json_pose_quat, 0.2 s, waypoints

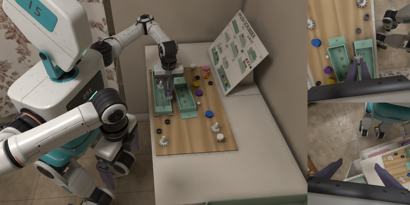R 400 -184 284, 0 0 -100, 0 100 0, 128. L 332 333 81, 1 0 -100, -87 -49 -1, 13. Base. Camera 641 -458 926, -30 61 -73, 91 42 -2
{"right": {"position": [0.400, -0.184, 0.284], "rotation": [0.001, -0.001, -1.000, -0.001], "gripper": 0.128}, "left": {"position": [0.332, 0.333, 0.081], "rotation": [0.002, -0.863, 0.506, -0.004], "gripper": 0.013}, "base": [0.000, 0.000, 0.000]}

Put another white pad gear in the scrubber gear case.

{"right": {"rotation": [0.000, -0.001, -1.000, -0.001]}, "left": {"position": [0.294, 0.364, 0.081], "rotation": [0.000, -0.861, 0.509, 0.000], "gripper": 0.000}}
